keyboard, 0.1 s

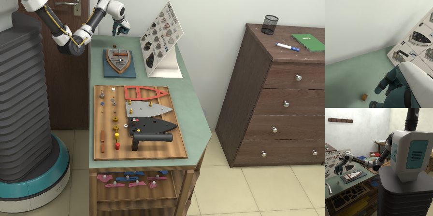R -146 874 1762, -32 94 14, 66 11 74, 6, tips 15 32 125, 16 62 126, 7 44 74, -10 40 66, -22 39 59. Base. Camera 979, 8 61 79, 99 -13 0

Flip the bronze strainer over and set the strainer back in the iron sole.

> a1 f6 w5 i3 e3 j1 z10
